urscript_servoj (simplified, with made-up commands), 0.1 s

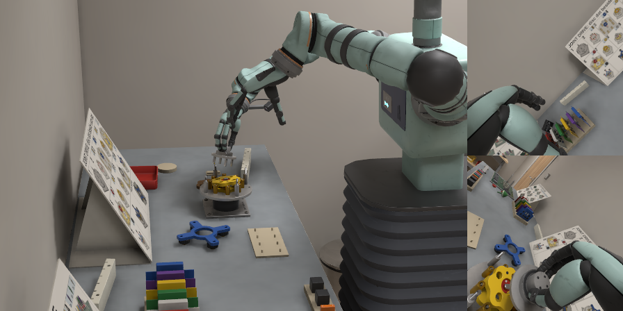R joints 31 85 -46 109 133 -31 -46, 444 -289 170, 17 24 -96, 56 77 30, 23, tips 13 22 104, 18 57 105, 4 58 105. L joints 99 88 -70 126 110 -91 91, 437 239 405, 0 0 -100, -100 0 0, 81, tips 13 10 103, 18 -89 104, 3 -90 105. Torso joints 307. Base. Camera 646 1688 859, -11 -94 -34, -99 11 0
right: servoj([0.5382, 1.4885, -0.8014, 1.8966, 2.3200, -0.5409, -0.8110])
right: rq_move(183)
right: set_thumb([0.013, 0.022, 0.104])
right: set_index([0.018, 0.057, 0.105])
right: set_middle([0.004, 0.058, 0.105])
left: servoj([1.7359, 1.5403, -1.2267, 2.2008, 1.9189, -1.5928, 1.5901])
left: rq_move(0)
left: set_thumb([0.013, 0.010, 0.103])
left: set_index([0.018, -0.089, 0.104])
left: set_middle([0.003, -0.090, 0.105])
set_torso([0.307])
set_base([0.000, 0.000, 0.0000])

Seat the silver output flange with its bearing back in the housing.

right: servoj([0.7346, 1.5111, -0.9547, 1.9165, 2.1411, -0.6199, -0.5339])
right: rq_move(230)
right: set_thumb([0.014, 0.034, 0.101])
right: set_index([0.017, 0.049, 0.103])
right: set_middle([0.004, 0.052, 0.103])
left: servoj([1.7359, 1.5410, -1.2264, 2.2018, 1.9193, -1.5924, 1.5903])
set_base([0.000, 0.000, 0.0001])
